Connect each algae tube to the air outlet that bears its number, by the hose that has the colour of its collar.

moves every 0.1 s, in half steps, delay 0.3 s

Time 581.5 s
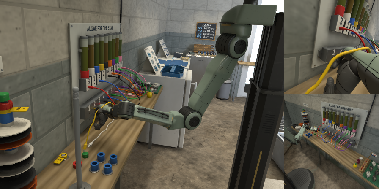C519 R448630517447584514472467590018t522530629i523582630m508552589r487549580e568612512

hold
hold
hold
hold
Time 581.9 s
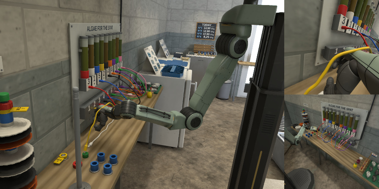C519 R448630515447584510468469590018t522530629i523582630m508552589r487549580e570613512

hold
hold
hold
R506502499493498494500
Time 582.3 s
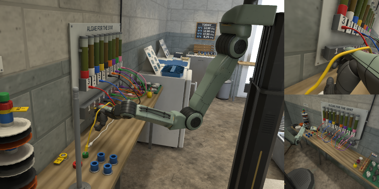C519 R448630515447584510468469590018t522530629i523582630m508552589r487549580e570613513

R512506500484498488500
R514508503479498485500
R514510501479496485500
R514510501479496485500
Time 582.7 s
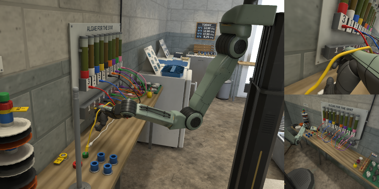C519 R449631514449586506466474590018t522530629i523582630m508552589r487549580e570613513

R516510501477496485500
R516508501477496485500
R516510501479496483500
R514510501479496483500
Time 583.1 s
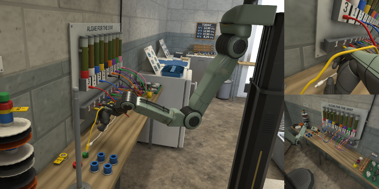C519 R453633514459591490463493592018t522530629i523582630m508552589r487549580e570613515

R514510501479496485500
R514510503479498485500
R514510501479498485500
R514510501481496486500
